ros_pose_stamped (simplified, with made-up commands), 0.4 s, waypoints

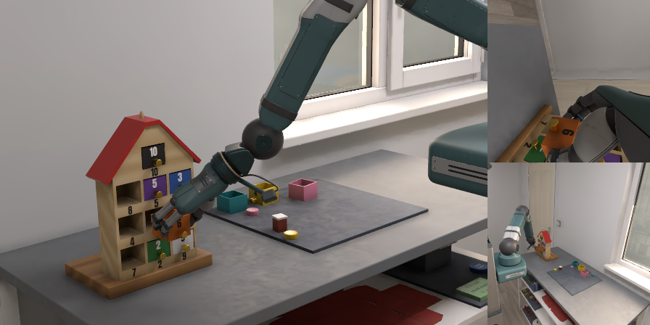R 465 509 132, 65 4 -76, -7 100 -1, 47, tips 15 14 124, 21 76 125, 4 76 125. Base. Camera -755 1270 638, 77 -58 -26, -61 -79 -3
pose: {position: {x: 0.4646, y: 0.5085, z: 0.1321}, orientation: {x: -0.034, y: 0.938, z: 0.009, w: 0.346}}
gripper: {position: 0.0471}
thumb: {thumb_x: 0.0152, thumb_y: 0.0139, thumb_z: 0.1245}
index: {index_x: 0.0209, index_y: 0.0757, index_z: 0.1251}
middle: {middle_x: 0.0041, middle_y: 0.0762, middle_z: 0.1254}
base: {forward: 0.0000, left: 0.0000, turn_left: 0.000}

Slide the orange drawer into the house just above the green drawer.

pose: {position: {x: 0.4725, y: 0.5113, z: 0.1337}, orientation: {x: -0.025, y: 0.937, z: 0.014, w: 0.347}}
gripper: {position: 0.0326}
thumb: {thumb_x: 0.0162, thumb_y: 0.0279, thumb_z: 0.1228}
index: {index_x: 0.0207, index_y: 0.0665, index_z: 0.1236}
middle: {middle_x: 0.0042, middle_y: 0.0700, middle_z: 0.1235}
